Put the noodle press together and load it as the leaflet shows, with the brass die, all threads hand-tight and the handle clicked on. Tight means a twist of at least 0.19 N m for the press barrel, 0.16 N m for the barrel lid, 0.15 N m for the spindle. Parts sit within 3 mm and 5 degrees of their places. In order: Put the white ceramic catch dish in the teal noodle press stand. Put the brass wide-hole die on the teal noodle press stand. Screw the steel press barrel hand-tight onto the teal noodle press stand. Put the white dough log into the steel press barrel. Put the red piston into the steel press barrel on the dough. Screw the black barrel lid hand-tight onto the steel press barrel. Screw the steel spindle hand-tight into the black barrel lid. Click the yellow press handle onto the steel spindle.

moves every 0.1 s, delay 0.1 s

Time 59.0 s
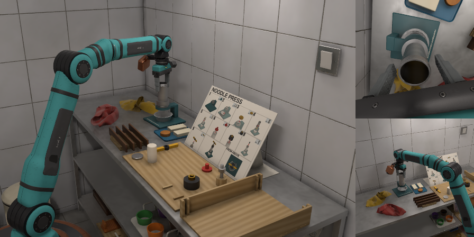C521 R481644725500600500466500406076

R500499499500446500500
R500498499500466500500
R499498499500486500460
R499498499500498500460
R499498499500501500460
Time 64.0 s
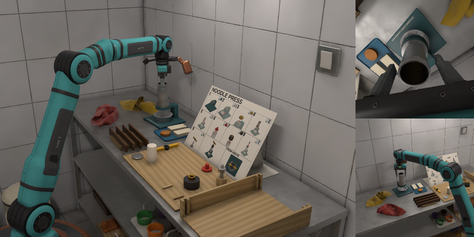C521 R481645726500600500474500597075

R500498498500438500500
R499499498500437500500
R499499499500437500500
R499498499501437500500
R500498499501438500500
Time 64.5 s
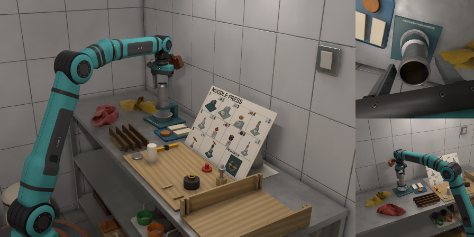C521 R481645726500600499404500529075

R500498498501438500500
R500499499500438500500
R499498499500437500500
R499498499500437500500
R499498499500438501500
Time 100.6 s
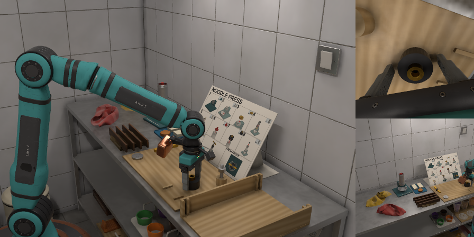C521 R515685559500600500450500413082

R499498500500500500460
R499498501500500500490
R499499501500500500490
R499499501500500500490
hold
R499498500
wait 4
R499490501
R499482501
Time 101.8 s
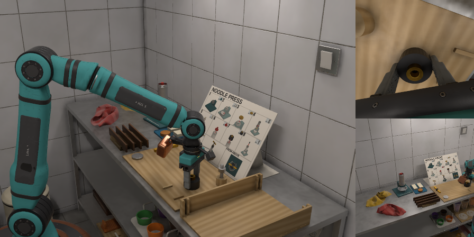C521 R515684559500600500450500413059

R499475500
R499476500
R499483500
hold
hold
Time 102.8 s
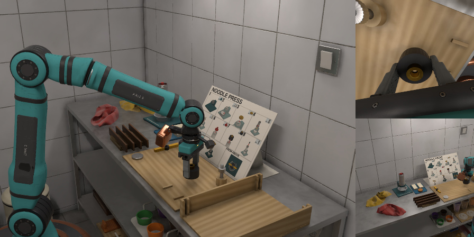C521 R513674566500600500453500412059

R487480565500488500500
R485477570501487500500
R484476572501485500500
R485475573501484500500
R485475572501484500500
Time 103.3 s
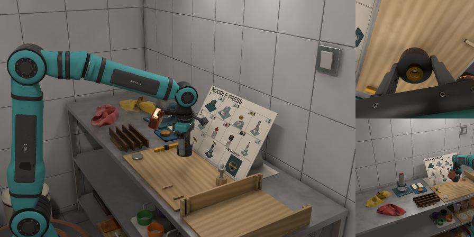C521 R507665598500600499473499404059

R486474572501484500500
R485474571501483500500
R485473571501482500500
R485473571501482501500
R486473571501482501500
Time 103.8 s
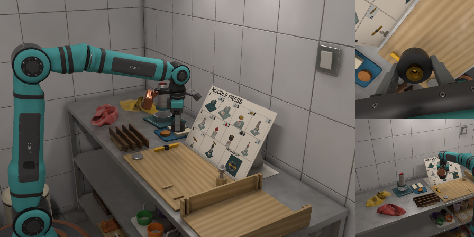C521 R500653630501600500500500400059

R486473571500482500500
R485472571501482500500
R485473571501482500500
R486473571501482500500
R486474571500482500500
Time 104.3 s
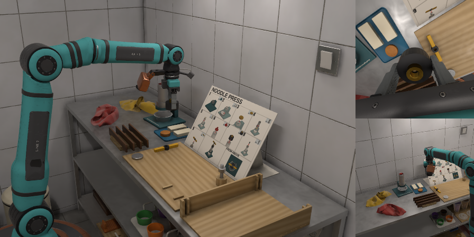C521 R494641663500600500528499404059

R486474571501483500500
R486475571501483500500
R486476571501484500500
R485478572501484500500
R485480572501485500500
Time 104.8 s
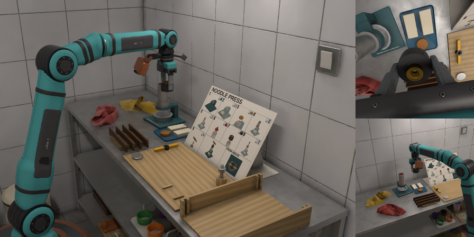C521 R487630696501600500553499415059

R486484570500487500500
R487488565500488500500
R490494552501491501500
R492497536501494500500
R496499517501497500500
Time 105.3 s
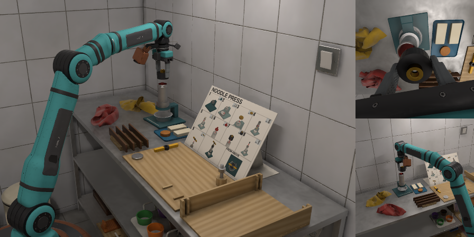C521 R482626723500600499566500425059

R498498506
hold
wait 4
R499498498
R500498497
hold
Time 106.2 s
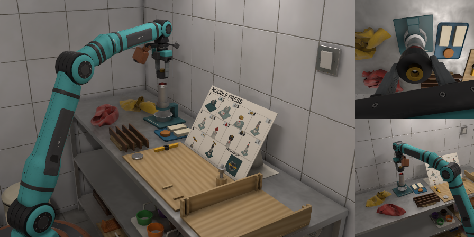C521 R481626726500600500567500426059

hold
hold
R499507498
R499516498
R499520498
R500517499
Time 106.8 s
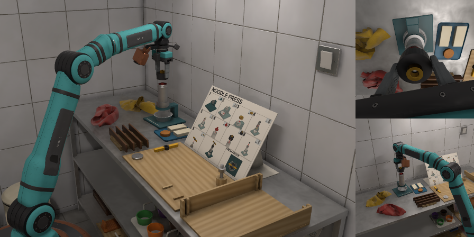C521 R481630725500600500567500426059

R500513499
R500510499
hold
hold
hold
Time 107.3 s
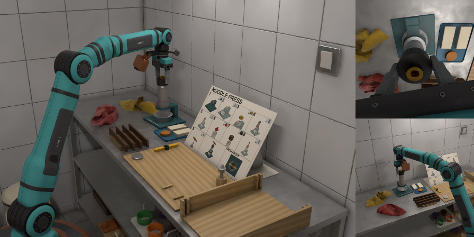C521 R481636725500600500567500426059

R499500498500523500500
R499500498500546500500
R499500498500562500500
R499500498500564500500
R499500498500564500500
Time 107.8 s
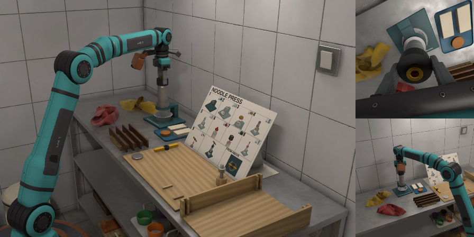C521 R481636725500600500517500402059

R499500498501564500500
R499500498501564500500
R499500498501564500500
R499500498501564500500
R499500498501564500500
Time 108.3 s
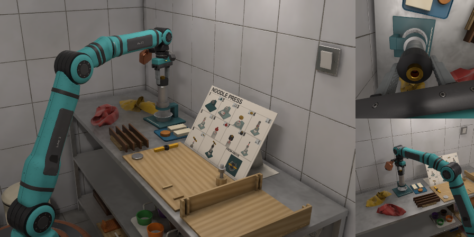C521 R481636725500600500432500427059

R499500498501564500500
R499500498500564500500
R499500498500564500500
R499500498500564499500
R499500499500564499500
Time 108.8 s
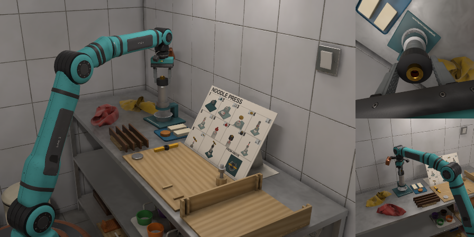C521 R481636725500600500405500530059

R499500499500564500500
R499500499500564500500
R499500499500564500500
R499500499500564500500
R499500499500564500500
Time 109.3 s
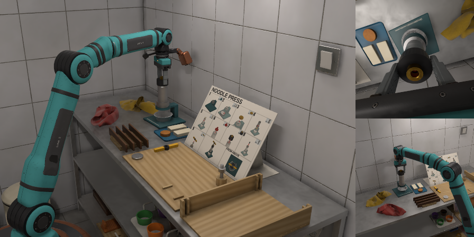C521 R481636725500600500476500597059

R499500499500564500500
R499500499500564500500
R500500499500562500500
R500500499500544500500
hold
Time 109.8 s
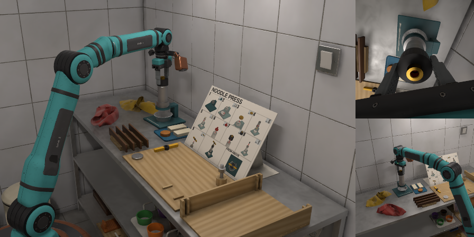C521 R481636725500600500569500572059

R499500499500506500500
hold
hold
R499500499500500500525
hold
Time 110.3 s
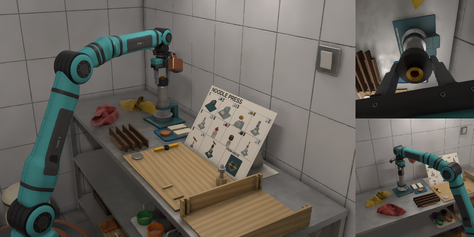C521 R481636725500600500576500565059

hold
hold
R500497498500497500500
R500498498500480500500
R500498498500458500500
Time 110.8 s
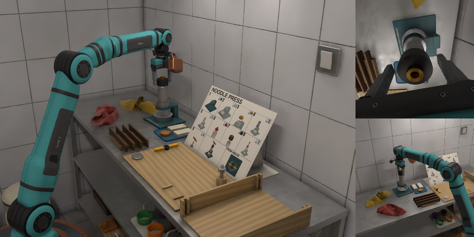C521 R481636725500600500574500567084

R499499498500443500500
R499498499500438500500
R499498499500437500500
R500498499500437500500
R500498498501437500500
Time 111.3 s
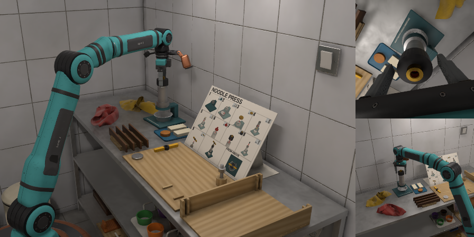C521 R481636725500600499493501600084

R499498498501438500500
R499498498501438500500
R499499499501438500500
R500499499500437500500
R500498499500437500500
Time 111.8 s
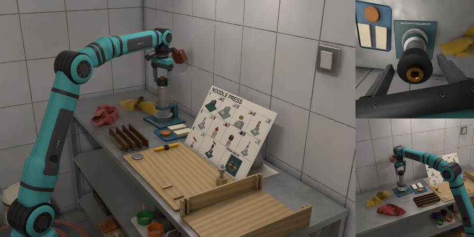C521 R481637725500600500417500556084

R499498499500438500500
R499498499501438500500
R499498498500438500500
R500498498500437500500
R500499499500437501500
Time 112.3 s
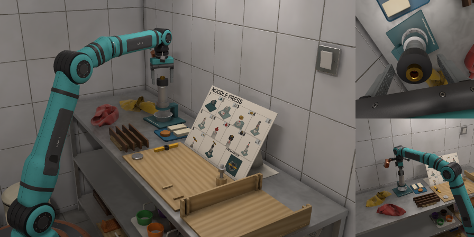C521 R481636725501600500413501450084

R500499499500438501500
R500499499500438500500
R499498499500438500500
R499498499500437500500
R499498499499440500500
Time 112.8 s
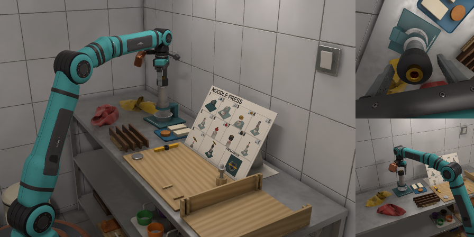C521 R481636725500600501496501400084

R500499499499458500500
R499498499499480500460
R499498499500495500460
R499498498500500500460
R499498498500500500490
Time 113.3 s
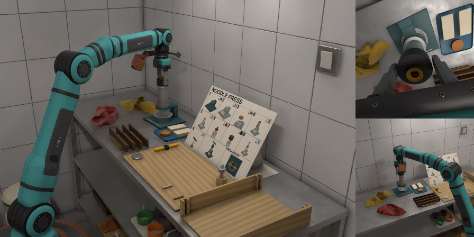C521 R481637725500600500543500410059

R499498498500503500490
R499498498500521500490
R499499498500543500500
R499499498500559500500
R499499498500563500500
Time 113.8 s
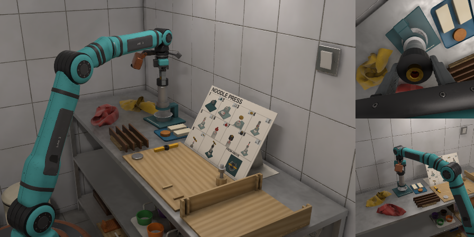C521 R481637725500600500501500400058

R499499499500564500500
R499499499500564500500
R499499499500564500500
R499499498500564500500
R499499498500564500500
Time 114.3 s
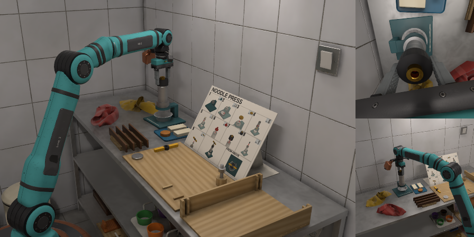C521 R481637725500600500415500448058

R499499498500564500500
R499499499500563500500
R499499499500563500500
R499499499500563500500
R500499499500564500500
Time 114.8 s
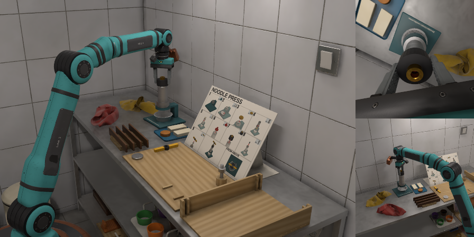C521 R481637725500600500411500546058

R500499499500564500500
R500499499500563500500
R500499499500563500500
R499499499500563500500
R499499499500564500500
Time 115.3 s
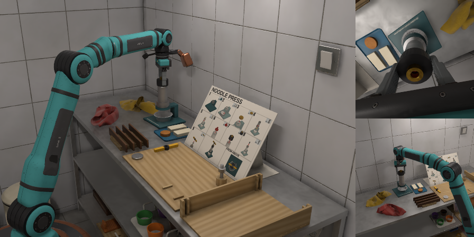C521 R481637725500600500493500600058

R500499499500564500500
R500499498500564500500
R500499498500563500500
R500499498500562500500
R500498498500545500500
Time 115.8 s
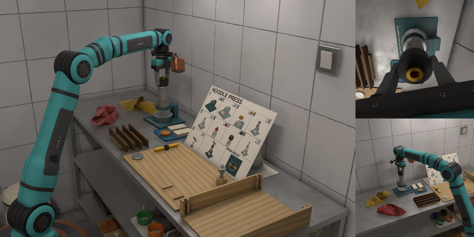C521 R481637725500600500582500558058

R499498498500523500500
hold
hold
hold
R500498498500500500525
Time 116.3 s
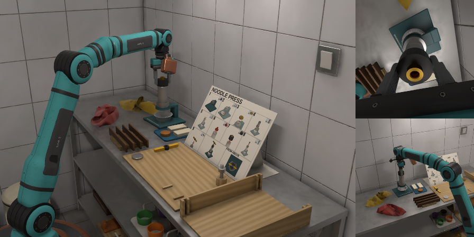C521 R481637725500600500592500540058

hold
hold
R499499499500499500500
R499499499500491500500
R499498499500470500500
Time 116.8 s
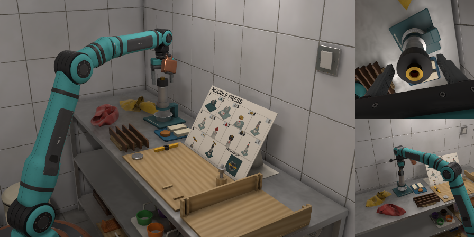C521 R481637725500600500591500542083

R499498499500451500500
R499498499500440500500
R499499499500438500500
R499498499500437500500
R500498499501437500500
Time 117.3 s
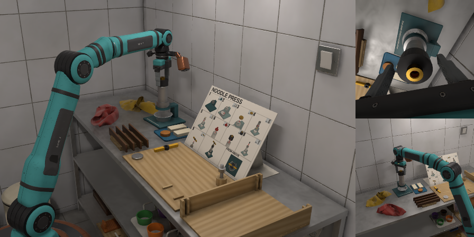C521 R481637725500600499524501597083

R500498498501437500500
R500498498501438500500
R499498498501438499500
R499498499501438500500
R499498499500437500500
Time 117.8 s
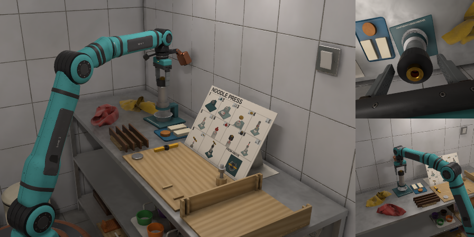C521 R481637725500600500430500572083

R500499499500437500500
R499499499500438500500
R499498498501438500500
R499498499500438500500
R500498499500437500500
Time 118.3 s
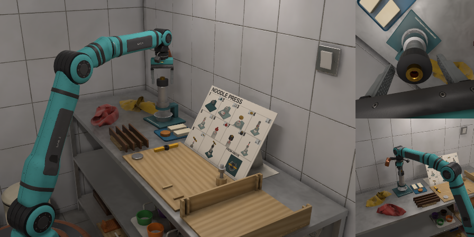C521 R481637725501600500402501479083

R500499499500437500500
R500499498500438501500
R499498498500438501500
R499498499500438500500
R499498499500437500500
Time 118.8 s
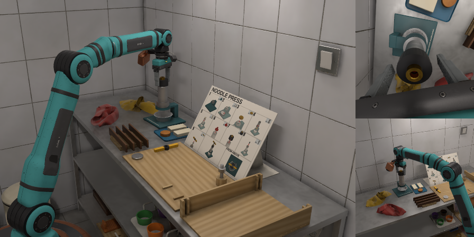C521 R481637725500600500466500406083

R500499499500446500500
R500499499499467500500
R500499499499487500460
R499498499500498500460
R499498499500500500460
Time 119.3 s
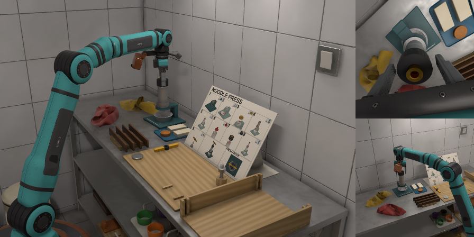C521 R481637725500600500515500401059

R499498498500500500490
R499498498500509500490
R499498498500530500490
R499498498500550500500
R499498499500561500500
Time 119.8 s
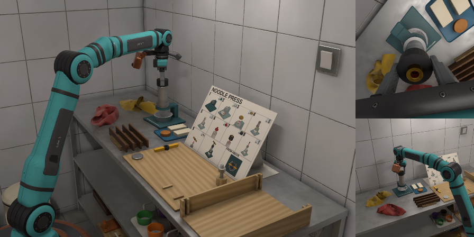C521 R481637725500600500484500401059

R499498499500564500500
R499498499500564500500
R499498499500564500500
R499498499500563500500
R499498499500563500500
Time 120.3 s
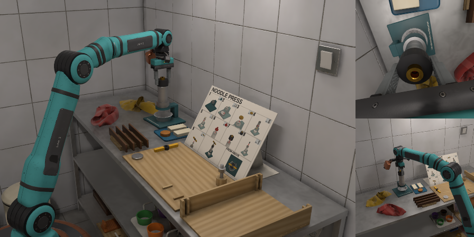C521 R481637725500600500407500463059

R499498499500563500500
R500498499500564500500
R500498499500564500500
R500498499500564500500
R500498499500563499500
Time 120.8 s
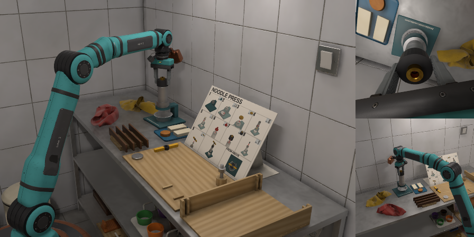C521 R481637725500600500420500560059

R499498499500563499500
R500498499500563500500
R500498499500564500500
R500498499500564500500
R500498499500564500500
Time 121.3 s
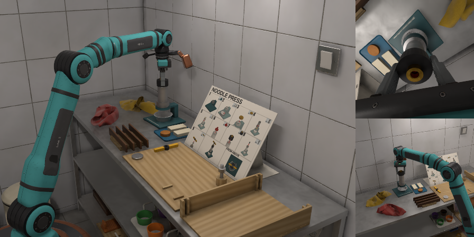C521 R481638725500600500500500600059

R500498498500563500500
R500498498500563500500
R500498498500563500500
R500498498500564500500
R500498498500557500500
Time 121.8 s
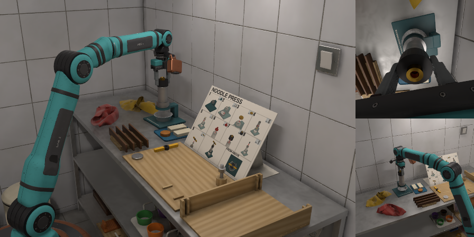C521 R481638725500600500590500543059

R499498498500536500500
R499498498500515500500
hold
hold
R500498498500500500525
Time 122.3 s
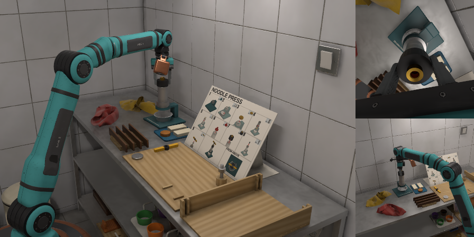C521 R481638725500600500599500512059

hold
hold
hold
R499499499500499500500
R499498499500483500500
R499498499500462500500
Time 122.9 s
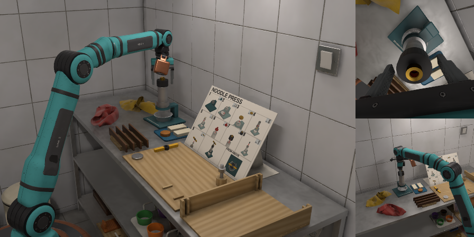C521 R481638725500600500599500513084

R499498499500445500500
R499499499500438500500
R499499499500437499500
R500498499500437499500
R499498498500438500500
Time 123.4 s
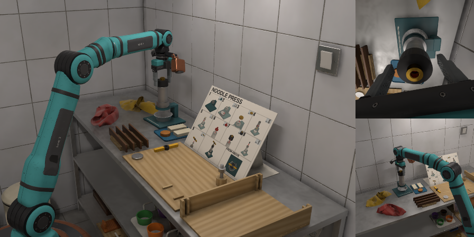C521 R481638725500600500561500580084

R500498498500438500500
R499499498501438500500
R499498499501437500500
R499498499501437500500
R500498499500437500500
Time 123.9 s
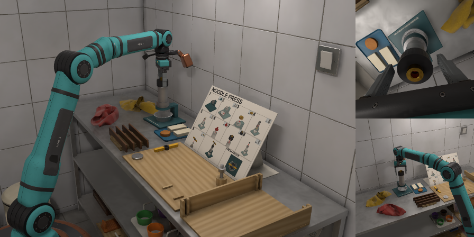C521 R481638725500600500465500594084

R500498499500438500500
R500498498500438500500
R499498498501438500500
R499498498501437500500
R499498499500437500500
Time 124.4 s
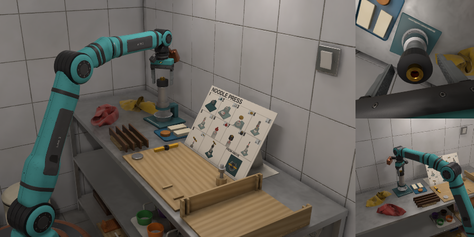C521 R481638725501600500400501510084

R500499499500438500500
R500499499500438501500
R500499499500438501500
R499498499500437500500
R499499499500438500460
